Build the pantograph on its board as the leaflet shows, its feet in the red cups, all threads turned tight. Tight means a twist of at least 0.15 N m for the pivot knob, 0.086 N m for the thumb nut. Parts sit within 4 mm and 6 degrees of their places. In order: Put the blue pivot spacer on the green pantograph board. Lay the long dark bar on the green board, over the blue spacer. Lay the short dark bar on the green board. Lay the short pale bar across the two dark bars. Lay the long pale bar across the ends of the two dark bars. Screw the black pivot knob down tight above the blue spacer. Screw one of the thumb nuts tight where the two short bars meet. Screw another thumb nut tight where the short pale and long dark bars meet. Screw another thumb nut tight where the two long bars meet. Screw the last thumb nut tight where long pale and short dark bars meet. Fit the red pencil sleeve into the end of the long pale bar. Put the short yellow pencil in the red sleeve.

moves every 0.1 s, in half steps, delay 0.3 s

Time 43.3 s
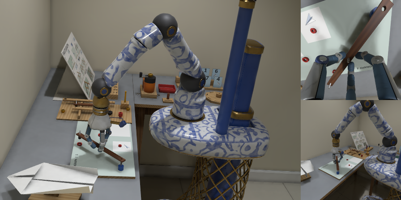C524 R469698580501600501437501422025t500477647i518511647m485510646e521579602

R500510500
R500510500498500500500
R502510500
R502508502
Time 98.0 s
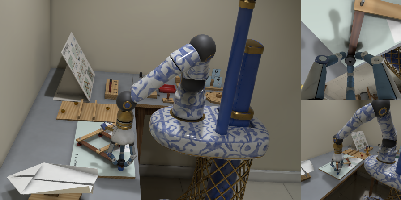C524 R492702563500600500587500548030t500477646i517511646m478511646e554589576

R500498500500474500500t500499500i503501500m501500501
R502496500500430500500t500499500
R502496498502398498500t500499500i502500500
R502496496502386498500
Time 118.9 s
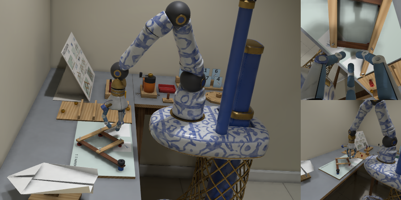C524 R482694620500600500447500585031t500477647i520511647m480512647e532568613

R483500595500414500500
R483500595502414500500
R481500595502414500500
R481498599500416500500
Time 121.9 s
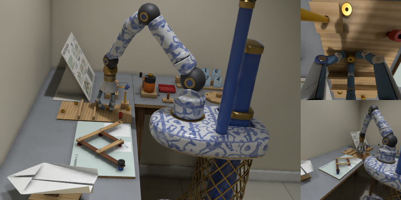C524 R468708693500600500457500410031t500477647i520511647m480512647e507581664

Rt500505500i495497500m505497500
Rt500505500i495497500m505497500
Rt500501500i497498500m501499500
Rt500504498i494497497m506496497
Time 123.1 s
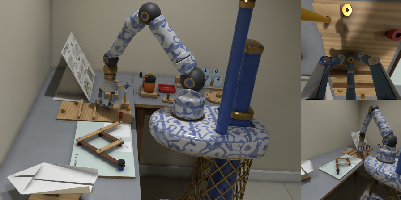C524 R468706693500600500457500410013t500485646i512507646m487507647e508580663

R500484500
R500494500
hold
hold
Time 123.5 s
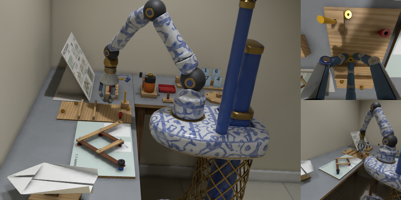C524 R468698693500600500457500410013t500485646i512507646m487507647e512576661

hold
R500488494500490500500
R503476482500476500500
R513476451500456500500
R520484421500436500500
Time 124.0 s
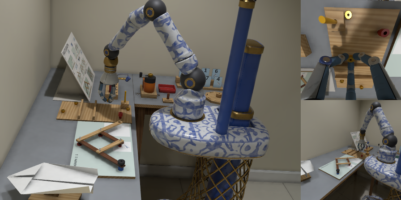C524 R468697693500600500457500410013t500485646i512507646m487507647e513576661

R523492405500422500500
R523496401500416500500
R523498403500412500500m513491492
R523500405500412500500
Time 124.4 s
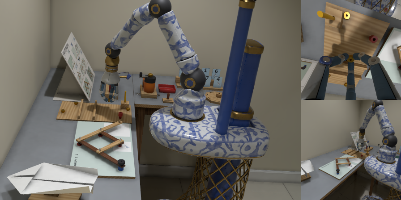C524 R470693683500600500487500401013t500485646i512507646m487507647e518571657

R520500409498414498500
R520500411498414498500e514490475
R522498413498414500500
R522500411500414500500
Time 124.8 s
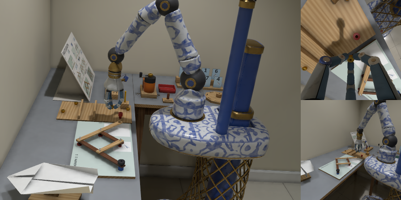C524 R475693662499600501550501413013t500485646i512507646m487507647e525567652

R522500411500414500500
R522500409498414498500
R522500407498414498500
R523500403498414500500e492504493
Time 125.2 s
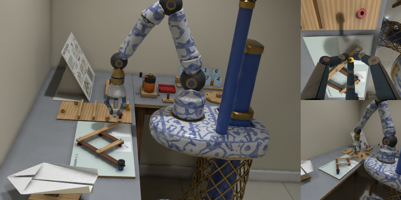C524 R480693643499600501592501462013t500485646i512507646m487507647e528565646

R525500401498418500500e481508507
R522500407498424500500e471514514
R517502427498444500500e467516514
R512506449498464500500e471516510
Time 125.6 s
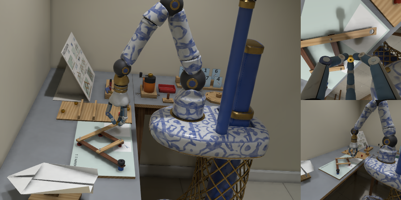C524 R485693623500600501597500526013t500485646i512507646m487507647e528565643

R506506472498480498500e477514508
R501506488498492500500e485510507
R500504498498498500500i488492493m514493492
hold
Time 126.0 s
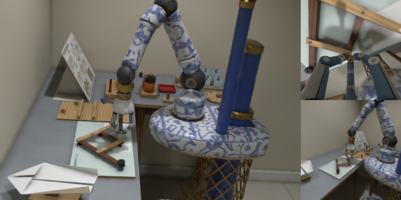C524 R489694607499600501576500565013t500485646i512507646m487507647e521567645

hold
R500508500
R500516500e482510501
R498518500e478514504
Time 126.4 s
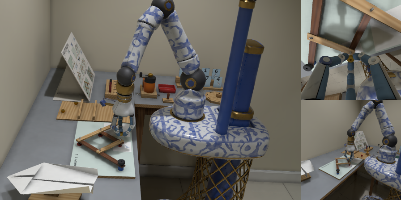C524 R489695605500600500573500568013t500485646i512507646m488507646e519569646

R500516502502500500500e480512505
R500512502
R500508500
hold
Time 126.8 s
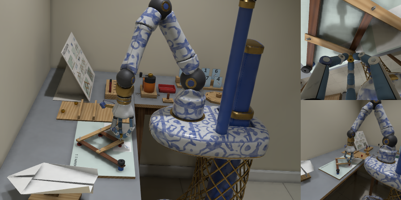C524 R489697605500600500573500568013t500485646i513506646m488507646e516570646

hold
Rm512491492
hold
R500500500
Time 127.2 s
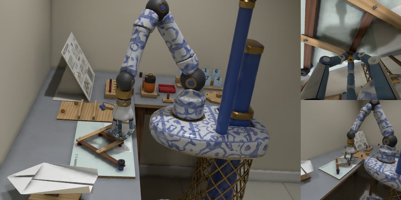C524 R489699605500600501573499568013t500485646i513506646m488507646e514572646

R500506500
R500510500
hold
hold
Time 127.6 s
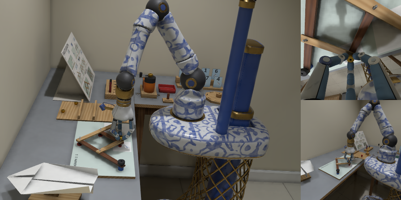C524 R489699605500600501573499568013t500485646i513506646m487507646e514572646

R500502500500544500500
R500502502500590500500
R500502502500608500500
R500502502500612500500
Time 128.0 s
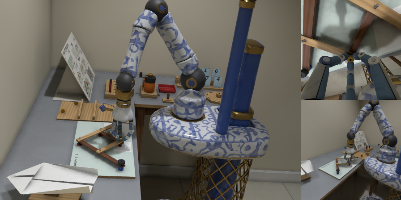C524 R489700605500600501573499568013t500485646i513506646m487507646e513572646

R500502502500610500500
R500502502500610500500
R500502502502612500500
R500502502502612500500
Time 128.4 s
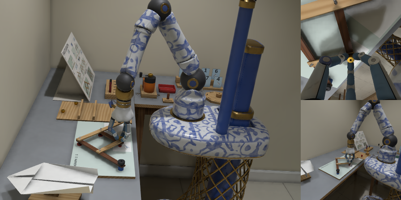C524 R489701605500600501600500502013t500485646i512506646m487507646e516570640

R500502502500610502500i487493492m513492493
R500502502500610502500
R500502502500610500500
R500502500500612500500
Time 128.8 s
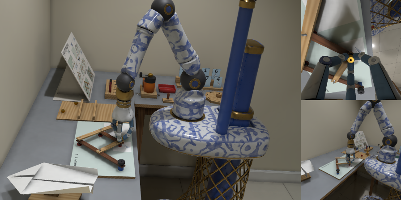C524 R489701605500600501569501428013t500485646i513507646m487507646e519569634

R500502500500610500500
R500502500500610500500
R500502502502610500500
R500502502502612500500
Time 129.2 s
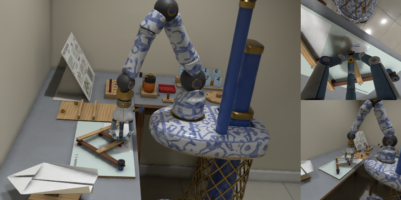C524 R489701605499600500495500400013t500485646i513507646m488508646e522568629

R500502500500612502500i486494493m511491494
R500502500500610502500
R500502500500610500500
R500502502500610500500
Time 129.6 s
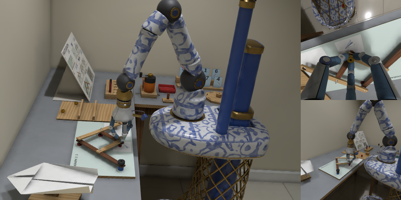C524 R489701605500600501424500435013t500485646i513507646m488508646e525568623

R500502502500610502500
R500502502500610502500
R500502502500612502500
R498502500500610502500
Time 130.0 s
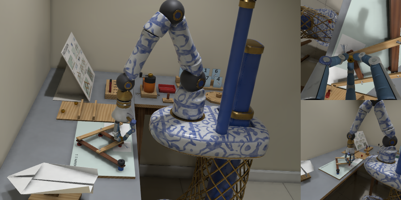C524 R489701605500600501401500511013t500485646i512507646m487507646e527568618

R498502500500610502500
R498502502500610502500i488493494m513492493
R500502502500610502500
R500500502500612502500
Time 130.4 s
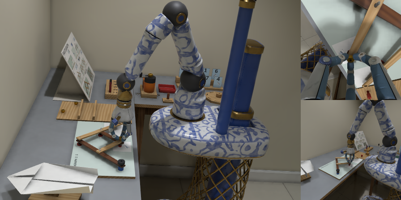C524 R489701605500600501440499580013t500485646i512507646m487507646e530569613

R498500502500610502500
R498502502500612502500
R498502502500610502500
R498502504500610502500
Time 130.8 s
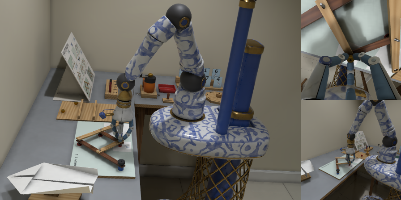C524 R489701605500600500517500598013t500485646i512507646m487507646e533570607

R498500504500610502500
R498500502500602502500
R498502502500564502500m515492492
R498502502502524500500
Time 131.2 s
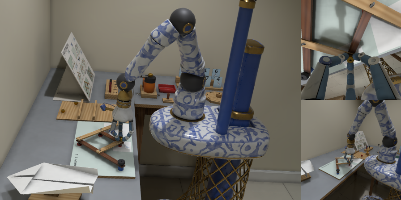C524 R489701605500600500584500554013t500485646i511507646m486507647e536572600

hold
R498500504500500500500
hold
hold
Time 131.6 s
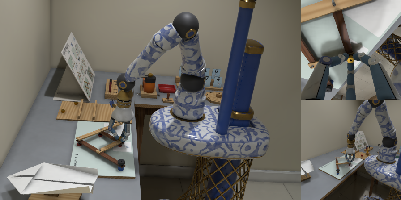C524 R489701605500600501600500508013t500486646i512507646m486507647e539575595

Rt500508496i490493494m513493493
Rt500503499i496497498m505497498
Rt500499500i501500500m499500500
R498502502i501500500m499500500
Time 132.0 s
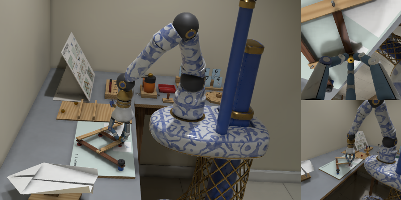C524 R489701605500600501600500508013t500486646i512508646m486508647e539575595

Rt500498500i501501500m499500500
Rt500497500i502501500m499500500
Rt500496500i504502500m498501499
Rt500498500m498501499
Rt500499500i502501500m498501499
Ri501501500
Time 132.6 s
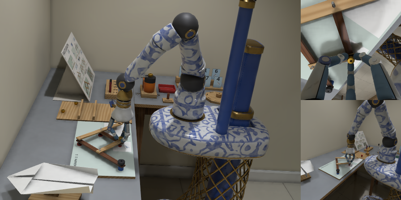C524 R489701606500600501600500508019t500483646i513509647m483509648e539575595

R500498500500496500500t500499500i502501500
R500498500500462500500t500498501
R502498498500416498500
R502496498500390498500i501500500
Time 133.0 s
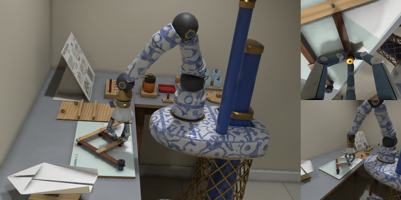C524 R489701606500600501600500508024t500481646i516510647m481510646e539575595

R500496496500386498500t500499500m501500500
R500496498500384498500
R500498500500384498500
R500500500500384498500
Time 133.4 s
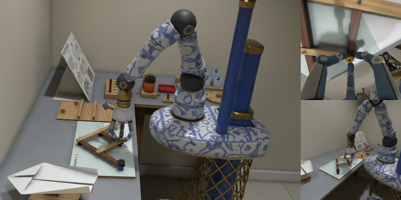C524 R489700605500600501582500557027t500479647i518511647m481511646e537572600

R500500500500386498500
R500500500500386498500
R500500500500384498500
R500500500500384498500
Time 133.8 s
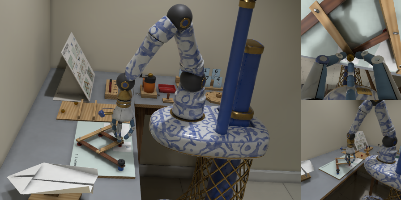C524 R489700605500600501509499600027t500478647i519511647m482511646e533570608

R500500500498386498500
R502500500498386498500
R500500500500386498500e492498522
R500500500500384500500
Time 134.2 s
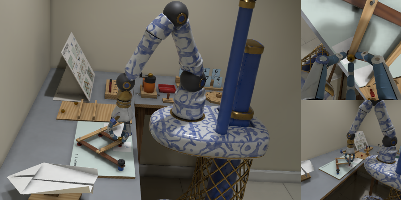C524 R489700605500600501430499571027t500478647i519511647m482511646e530568614

R500498500500384500500
R500498500500384498500
R500500500500386498500
R500500500500384498500
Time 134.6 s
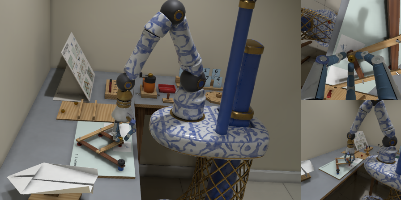C524 R489700605499600501400499493027t500478647i519511647m482511646e528568619

R500500500500384498500
R500500498498386500500
R500500498498384500500
R500500500500384500500
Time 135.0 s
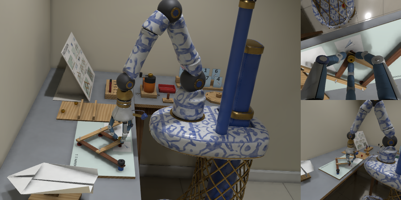C524 R489700605500600501441500419027t500478647i519511647m482511646e525568625

R500500500500386500500
R502500500500386500500
R502500500500384500500e489502521
R500498500500384500500
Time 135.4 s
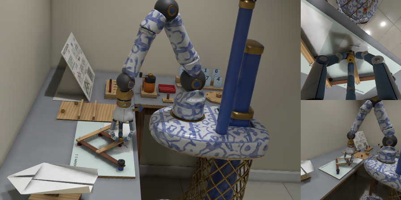C524 R489700605500600500524500403027t500478647i519511647m482511646e522568631

R500498500500384500500
R500500500500386500500
R500500500498386500500
R500500500498384500500
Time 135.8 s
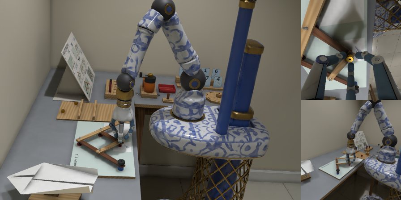C524 R489700605500600500589500455027t500478647i519511647m482511646e519569636

R500500502500388500500t500502500i499499500m501499500
R500500500500424502500t500505500i496497500m504498500
R500500500500468500500
Rt500505500i495497500m504498500
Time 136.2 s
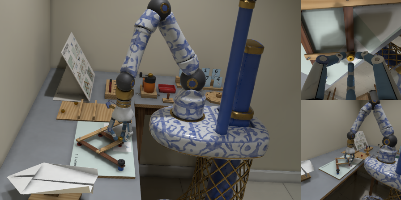C524 R489700605500600500592500539027t500478647i519511647m482511646e515571643

Rt500505500i495497500m504498500
Rt500500499i500500499m504497500
Rt500499500i500500499m504497500
Rt500504499i495497498m502499499
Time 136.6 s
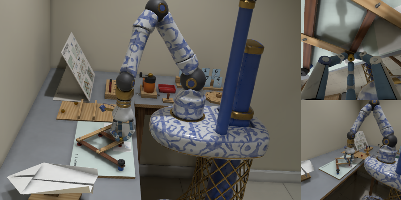C524 R489700605500600500573500569018t500483647i515509647m485509646e514572646

Rt500509497i490494496m506497496
Rt500511496i487492495m509496495
R500500500500502500500t500509496i488492494m509495495
R500500500500522500500
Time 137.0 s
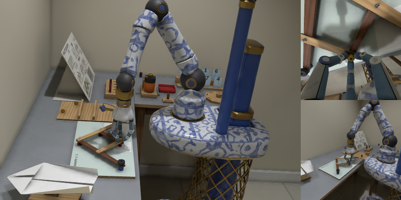C524 R489700605500600500573500568016t500483647i515509647m488507647e514572646

R500502500500550500500
R500502500500578500500
R500500500500600500500t500509495i487492493m510494494
R500500500500610500500t500511495i486491492m511493494
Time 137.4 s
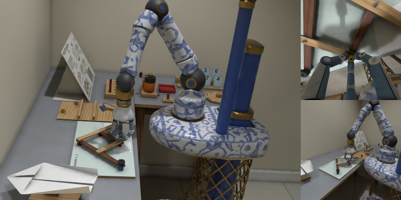C524 R489700605500600500578500563014t500485647i514509647m488507646e514572646

R500502500500610500500t500512494i484491491m512492493
R500502500500612500500
R502500500500612498500m511492493
R502500500500612498500
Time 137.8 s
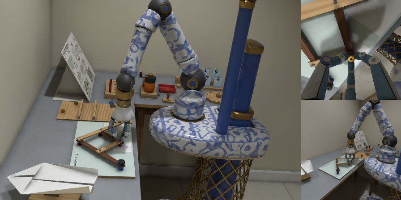C524 R489700605500600500600500499013t500485647i514508647m489507646e517570640

R500502500500612500500
R500502500502610500500
R500500500500612498500
R500500500500612500500
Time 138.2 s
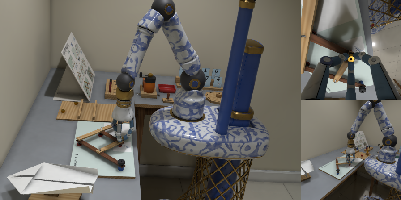C524 R489700605500600499566500425013t500485646i514507647m489507646e520569634

R500502502500612500500
R500502500500610500500
R500500500500610500500
R500500500500612500500
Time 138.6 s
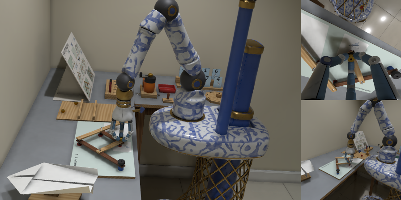C524 R489700605500600500489500401013t500485646i514507647m489507646e523568628

R502502500500612500500
R500500500500610500500
R500500502500612500500
R500502502500612500500m511491493
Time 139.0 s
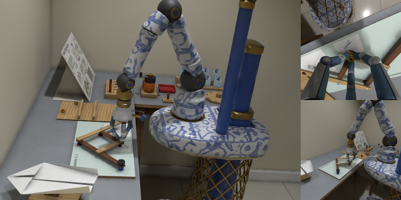C524 R489700605499600500418499442013t500485646i514508647m489507646e525568623

R502500500500610500500
R500500500500610500500e514504467
R500500500500612500500
R500500500500612500500
